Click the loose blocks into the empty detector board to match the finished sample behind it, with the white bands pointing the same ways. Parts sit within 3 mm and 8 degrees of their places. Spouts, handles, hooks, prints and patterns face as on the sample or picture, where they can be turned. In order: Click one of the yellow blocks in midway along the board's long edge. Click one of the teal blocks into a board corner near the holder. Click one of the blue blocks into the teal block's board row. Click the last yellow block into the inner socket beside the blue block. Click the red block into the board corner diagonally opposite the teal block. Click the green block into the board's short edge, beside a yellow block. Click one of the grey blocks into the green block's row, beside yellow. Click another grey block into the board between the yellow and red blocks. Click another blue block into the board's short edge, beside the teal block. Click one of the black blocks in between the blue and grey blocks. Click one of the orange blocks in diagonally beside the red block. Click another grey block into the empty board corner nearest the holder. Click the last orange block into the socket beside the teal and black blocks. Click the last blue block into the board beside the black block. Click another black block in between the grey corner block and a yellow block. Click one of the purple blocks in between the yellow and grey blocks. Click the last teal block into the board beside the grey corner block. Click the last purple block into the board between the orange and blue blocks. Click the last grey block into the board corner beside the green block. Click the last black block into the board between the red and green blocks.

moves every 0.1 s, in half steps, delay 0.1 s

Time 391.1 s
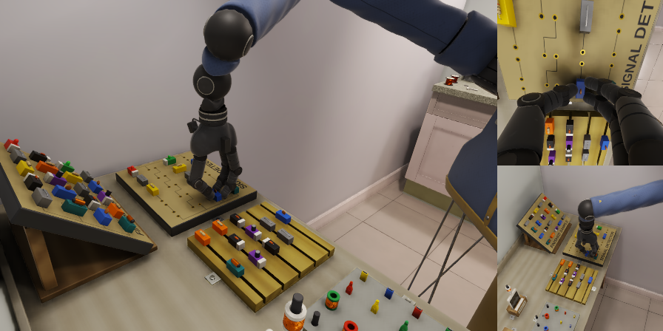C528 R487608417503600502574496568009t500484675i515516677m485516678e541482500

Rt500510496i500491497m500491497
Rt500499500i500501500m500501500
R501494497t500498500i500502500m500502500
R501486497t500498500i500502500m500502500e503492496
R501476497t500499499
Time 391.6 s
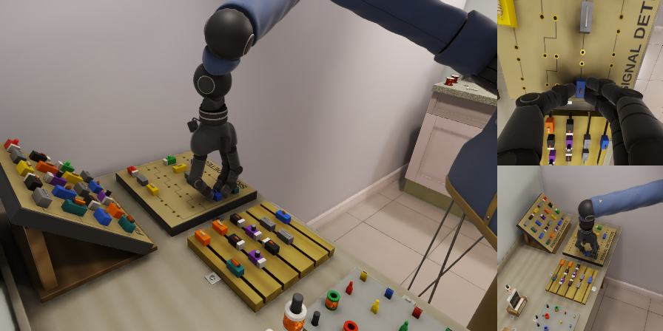C528 R487607417503600502574496568015t500482676i515519678m485518678e541482500

R503466496
R506464495t500499501i500502500m500502500
R513470482t500498501
R522482464500500500500t500497501m500502500
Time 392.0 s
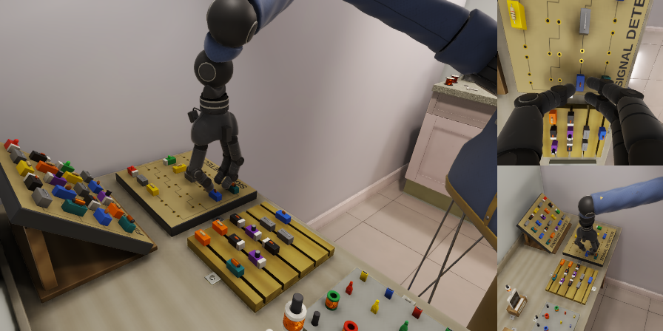C528 R487600416503600502574496568017t500480675i515520678m485519678e543478500

R537492441499500503500
R550500423497500504500t500498501
R552506422497500504500e487506466
R544508432496500502500e488508468
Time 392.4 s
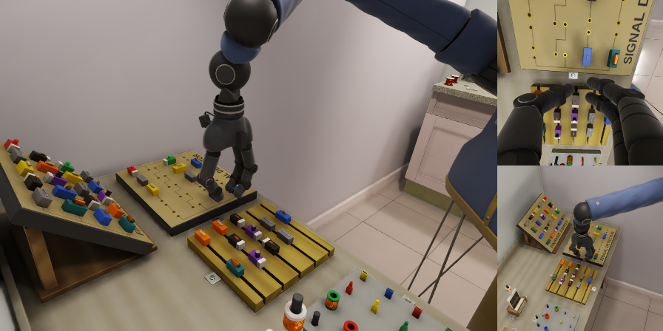C528 R496600403501600501574499568021t500477676i515521678m485521678e542477496

R528506454
R515506477498500501500
R506500490
hold
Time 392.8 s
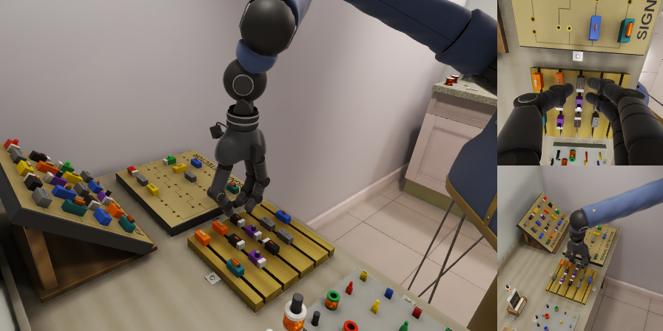C528 R501601395500600500574500567021t500477677i515521678m485521678e540477490

hold
hold
R502506499
R502514499500502500500
R504522498
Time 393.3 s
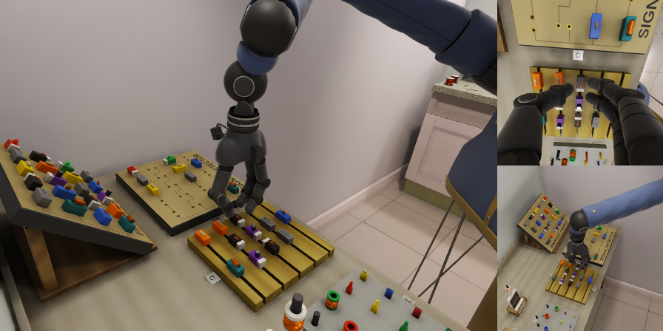C528 R501602395500600500574500567021t500477677i515521678m485521678e540478490

R502526499
R502522499
R502514499
R504506498
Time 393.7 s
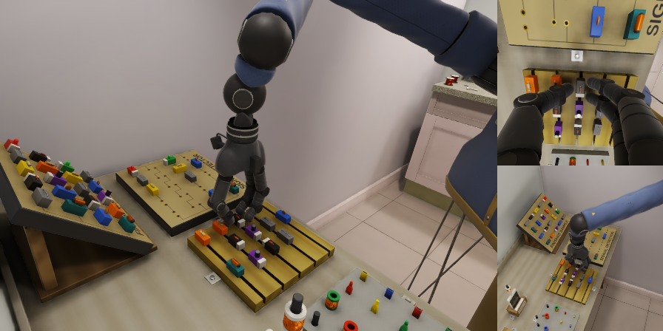C528 R501607395500600500574500567021t500477677i515521678m485521678e538482490

hold
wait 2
Rt500505500i500495500m500494500
hold
Rt500505500i500495500m500494500
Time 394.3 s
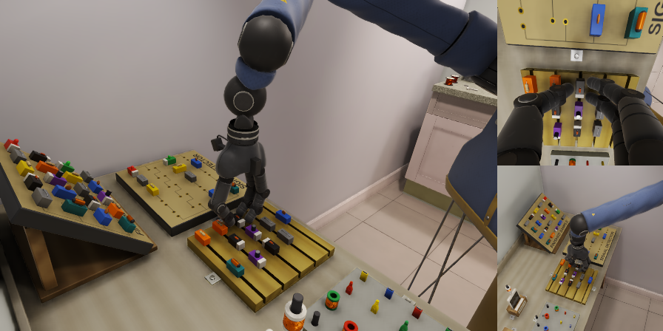C528 R501608395500600500574500567019t500478677i515520678m485520678e538482490

Rt500501500i500495500m500499500
Rt500515494i500489496m500488495
Rt500530484i500478490m500477489
Rt500540475i500470484m500468483
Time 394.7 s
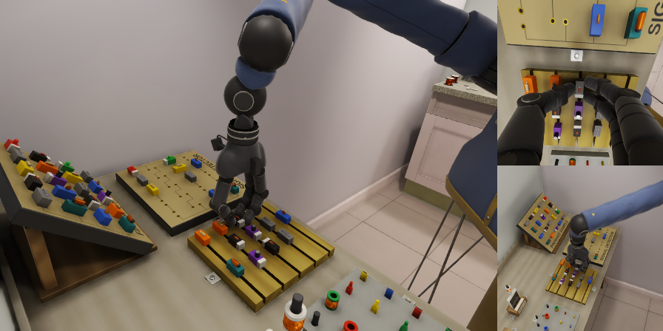C528 R501608395500600500574500567012t500481677i515516678m485516678e538482490

Ri500470484
R501492497i500469484m500468484
R501480497t500537477m500467483
R501466497
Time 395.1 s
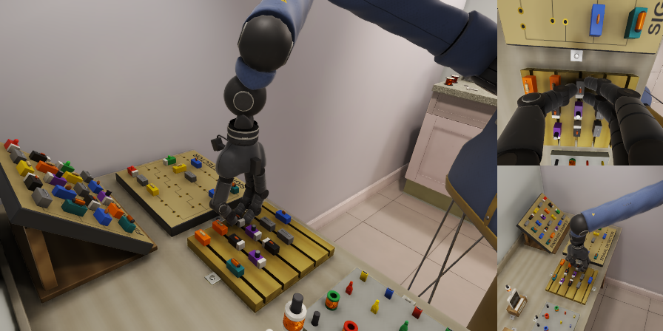C528 R501608395500600500574500567009t500484675i515515678m485515678e538482490

R501452497
R496450506
R488454520e514476515
R473468539e514482522
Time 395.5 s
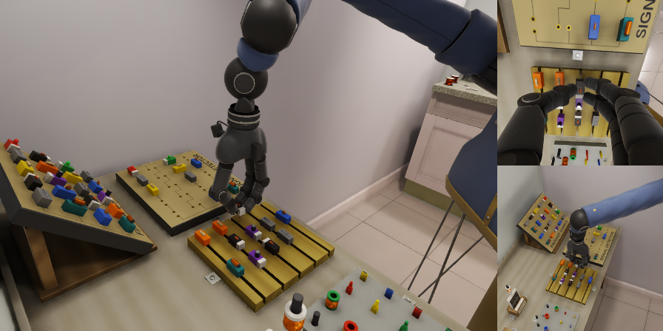C528 R501599395500600500574501567009t500484675i515515678m485515678e540477492

R457482560502500499500e511494530
R446494575e509504536
R441498582501500497500e510504537
R444500583
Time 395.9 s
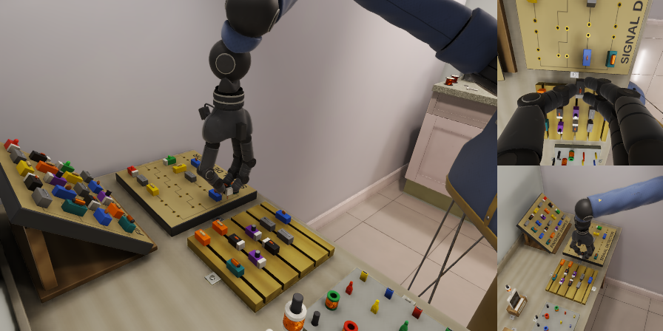C528 R492595408500600500574500567009t500484675i515515678m485515678e543475498

R445504577
R457514560503500501500
R472524541
R488528520
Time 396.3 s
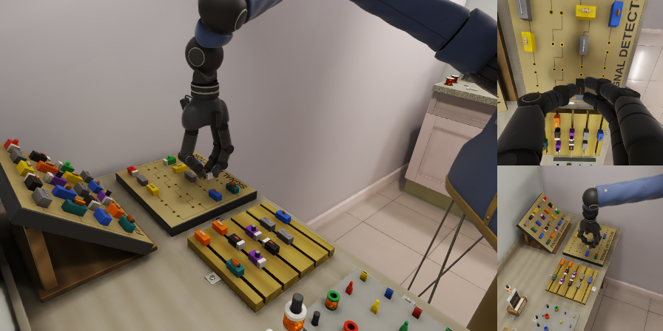C528 R480597424502600500574498567009t500484675i515515678m485515678e545476505

R496524506
R502516499
Rt500537478i500468483
hold
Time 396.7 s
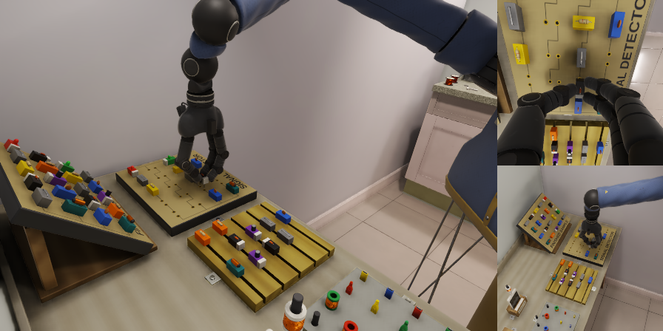C528 R478603427502600501574498567009t500484675i515515678m485515678e544480506

R501496497
hold
R501500497
R501502497502498499500
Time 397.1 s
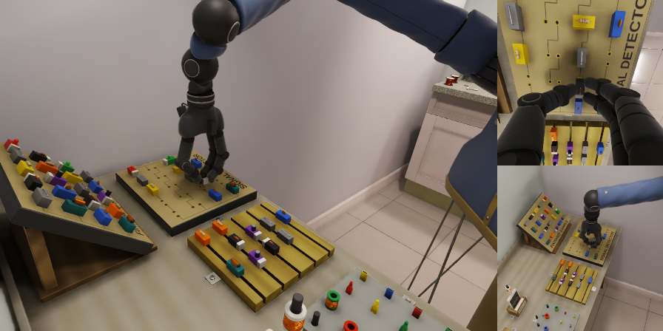C528 R478603427502600501574498567009t500484675i515515678m485515678e544480506

R501506497
R501510497502498499500
R502510499
hold
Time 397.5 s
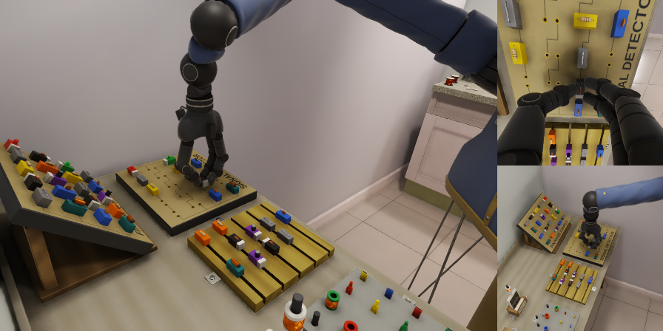C528 R478604427502600502573497568009t500484675i515515678m485515678e543480504

hold
R501500497
hold
R501504497
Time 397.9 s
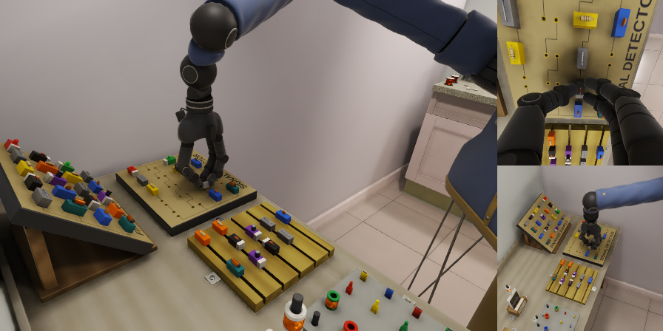C528 R478605427503600502573497568009t500484675i515515678m485515678e543481504

R501514497
R502520499
R502522499
R503528501
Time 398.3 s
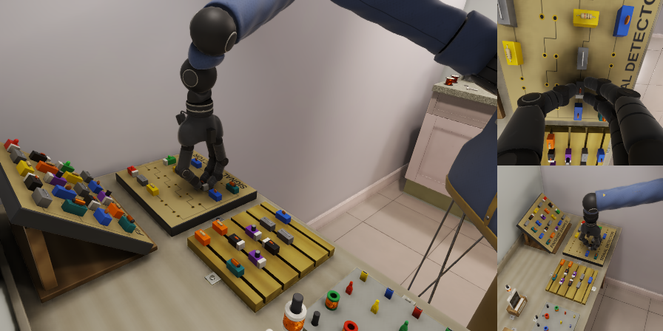C528 R478607427502600502573497568009t500484675i515515678m485515678e542482504

R503530501t500538477i500469484m500468484
R503532501
R503534501
R503526501
R503512501
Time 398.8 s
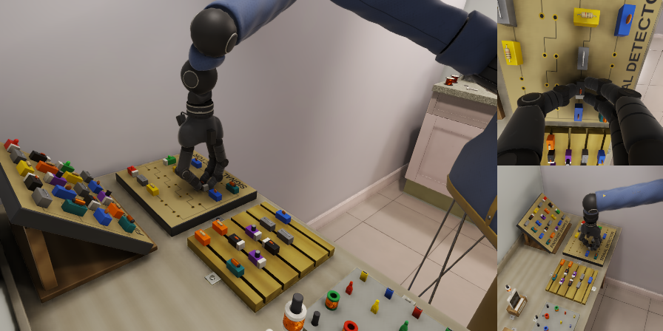C528 R478608427502600502573497568009t500485675i515516677m485516677e542483504

R502504499
R502498499e502496499
R502494499
hold
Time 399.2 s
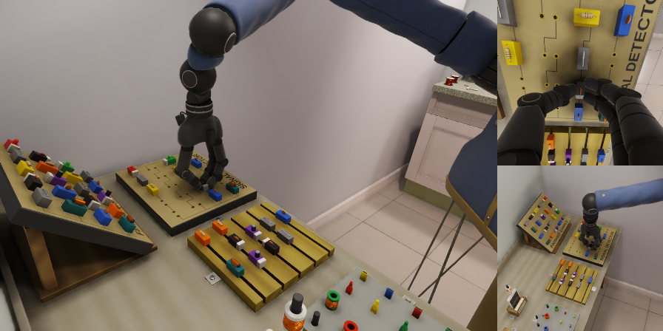C528 R478608427503600502573497568009t500484675i515516677m485516678e542482504

hold
Rt500520490i500484493m500483493
Rt500501500i500499500m500499500
Rt500499500i500501500m500501500
R500494500t500498500i500502500m500502500
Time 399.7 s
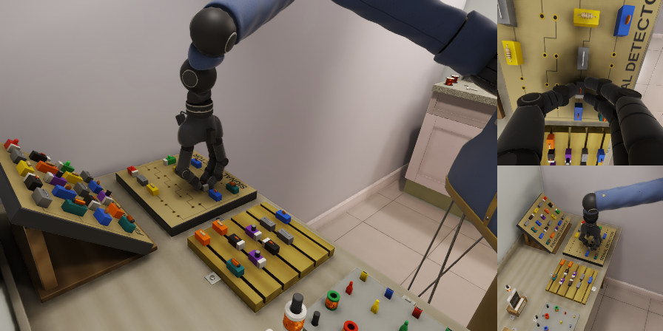C528 R478607427503600502573497568011t500483675i515516678m485516678e542482504

R502488499t500498499i500502499m500502499
R501478497
R503466496i500501500m500501500
R504460494t500499501i500502501m500502501
